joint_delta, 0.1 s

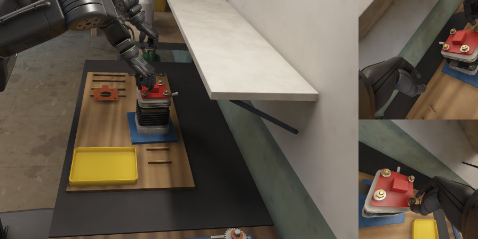R joints 120 10 -127 102 80 -72 120, 535 -43 205, 0 0 -100, 86 -50 0, 10, tips 13 23 105, 13 55 105, 5 36 63, -8 34 56, -18 33 50. L joints 121 46 -126 101 89 -41 32, 579 181 245, 0 -1 -100, -91 42 0, 10, tips 13 -23 104, 13 -55 105, 5 -37 63, -8 -34 56, -18 -33 50. Torso joints 779. Base. Camera 370 -1063 751, 24 81 -54, 97 -22 10

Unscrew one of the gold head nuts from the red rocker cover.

R486496493501486502519495t500505500i500498500m500500500r500500500l501500500 L500500500501500500500499t500500500i500499500m500500500r500500500l501501500 B500500500
